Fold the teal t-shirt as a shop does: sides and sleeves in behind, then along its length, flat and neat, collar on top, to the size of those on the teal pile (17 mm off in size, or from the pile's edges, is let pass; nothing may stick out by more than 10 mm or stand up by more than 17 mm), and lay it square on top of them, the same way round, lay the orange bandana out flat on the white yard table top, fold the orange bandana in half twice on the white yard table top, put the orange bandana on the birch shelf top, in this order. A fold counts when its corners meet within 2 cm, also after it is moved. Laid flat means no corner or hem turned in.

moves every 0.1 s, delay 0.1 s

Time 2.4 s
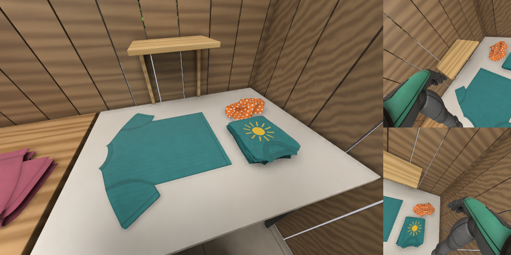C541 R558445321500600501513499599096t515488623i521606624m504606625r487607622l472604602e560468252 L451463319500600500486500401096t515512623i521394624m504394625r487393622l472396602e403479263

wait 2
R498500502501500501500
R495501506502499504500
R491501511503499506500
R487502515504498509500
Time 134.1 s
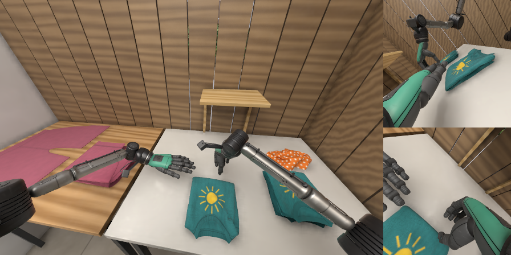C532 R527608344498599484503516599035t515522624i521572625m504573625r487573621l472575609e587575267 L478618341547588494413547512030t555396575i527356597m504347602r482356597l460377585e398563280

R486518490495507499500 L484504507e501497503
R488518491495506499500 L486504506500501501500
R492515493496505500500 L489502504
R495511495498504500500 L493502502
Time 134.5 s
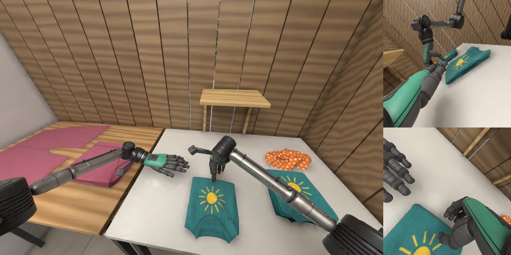C532 R522616340497597477512523597036t515522624i521572625m504573625r487573621l472575609e581578268 L472620343547588493413547513030t555396575i527356597m504347602r482356597l460377585e398562281

R497506497499502500500 L496501502
hold
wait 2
R500501501
R500503502
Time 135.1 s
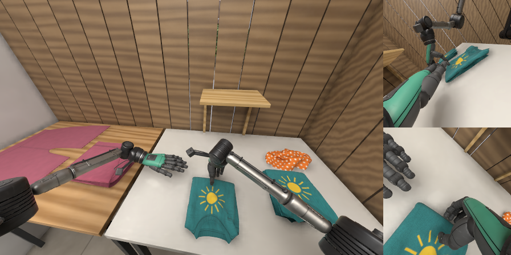C532 R520618339497597476514524596036t515522624i521572625m504573625r487573621l472575609e579579268 L470621344546588493413547513030t555396575i527356597m504347602r482356597l460377585e399562281

R500506502
R499507502
R499508502
R500509501
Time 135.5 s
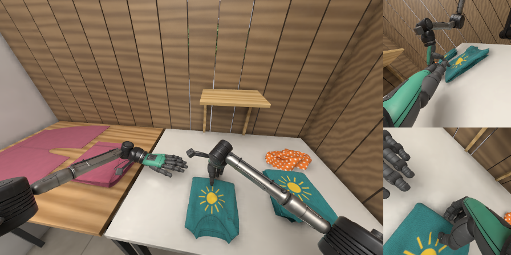C532 R520620340497597476514525596036t515522624i521572625m504573625r487573621l472575609e578579268 L470621344546588493413547513030t555396575i527356597m504347602r482356597l460377585e399562281

R500509500
R500509500
R500507500
R500505500
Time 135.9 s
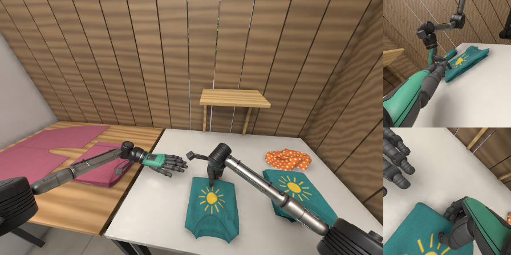C532 R520624341497597476514524596036t515522624i521572625m504573625r487573621l472575609e578580267 L470621344546588493413547513030t555396575i527356597m504347602r482356597l460377585e399562281

R500504499
hold
R500504498i501502500
Ri501503501
hold
Rt500505500i500497501m500496501r500495500l500495500
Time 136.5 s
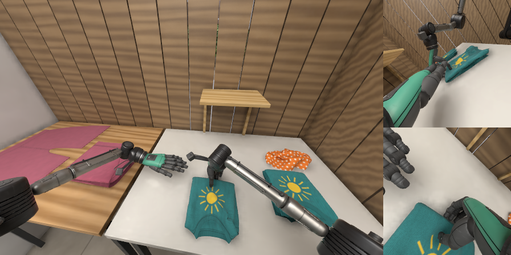C532 R520624341496597477514523596035t515521624i521571625m504573625r487573621l472575609e578581267 L470621344546588493413547513030t555396575i527356597m504347602r482356597l460377585e399562282

R499504498497500500500t500510500m500491500r500490500
R499504497495500500500t500504500i500496500m500490500r500495500l500495500
R499504496494500501500t500504500i500495500m500495500r500495500l500495500
R500503496494499501500t500503500i500496500m500497500l500495500
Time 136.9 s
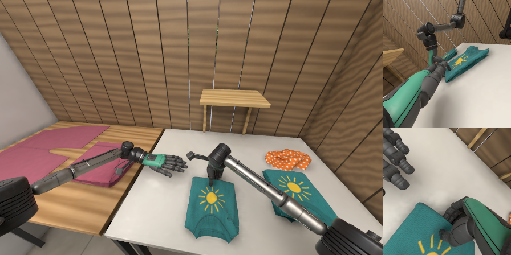C532 R520624341496596474515526595022t515528624i521566625m504564625r487566621l472569609e577580268 L470621344546588493413547513030t555396575i527356597m504347602r482356597l460377585e399562281

R501503496494499501500t500499500i500501500m500501500r500496500l500495500e499496504
R500502496494500500500t501512497i500496499m500496499r500495500l501494500
R500502496494500500500t502524492i500490497m500492498r500495500
R500502497494500500500t503527490i499487496m500491497
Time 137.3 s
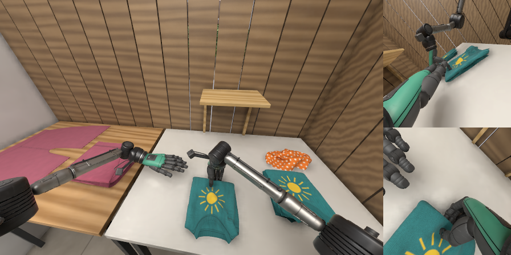C532 R520625339495594467514534593012t516534623i521561624m504561625r487561622l472562609e577579269 L470621344546588493413547513030t555396575i527356597m504347602r482356597l460377585e399562281

R500500498495500501500t501515494i500492497m500494498r500497500l500497500
Rt501506498i500495499m500497500r500497500l500497500
Rt500501500i500497500m500499500
R500500500499500500500t500499501i500498500m500499500r500498500l500498500
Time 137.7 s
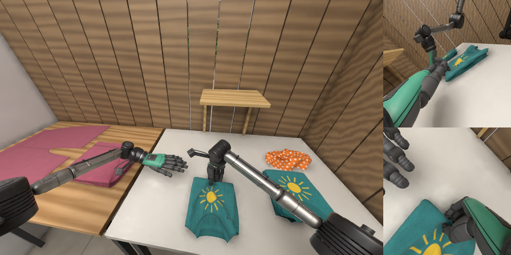C532 R520625338494592462513539591000t516543621i521558624m504557624r487557622l473558609e575579270 L470621344546588493413547513030t555396575i527356597m504347602r482356597l460377585e399562281

Rt499497501i500499500m500499500r500498500l500498500
Rt499497501l500498500
Rt499496502i500501501
Rt500496501
Rt500497501m500500501r500499500l500499500
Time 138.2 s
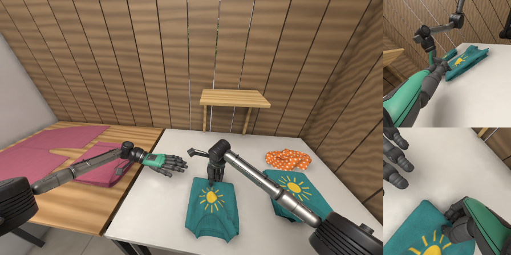C532 R520625338494592461513539591004t515537623i521557624m504556624r487554622l473556609e575579270 L470621344546588493413547513030t555396575i527356597m504347602r482356597l460377585e399562281

Rr500498500
hold
Rl500499500
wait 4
Rt500501500m500499500
Rt501511497i500496499m500496499
Rt503524490i499489496m500493497
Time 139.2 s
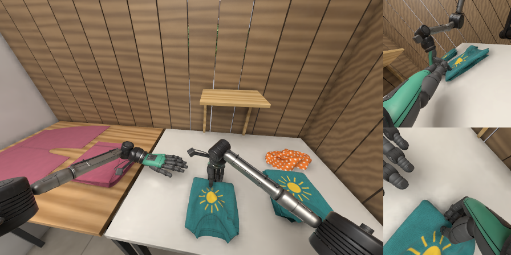C532 R520625338494592461513539591005t515536624i521557624m504556625r487553622l472554609e575579270 L470621344546588493413547513030t555396575i527356597m504347602r482356597l460377585e399562281

Rt505534482i499482492m501490495r500499500l500499500
Ri499482492
Rt504530483m501491495
Rt504530483m500490495r500499500l500499500
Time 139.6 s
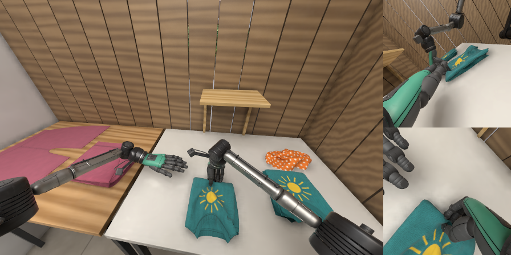C532 R520625338494592461513540591000t516543622i524556624m505554625r487552622l472554609e575579270 L470621344546588493413547513030t555396575i527356597m504347602r482356597l460377585e399562281

R500497500501500500500
R500494499r500499500l500499500
R500490498501500500500i495482492r500499500l500499500
R500486498501500500500t503530483
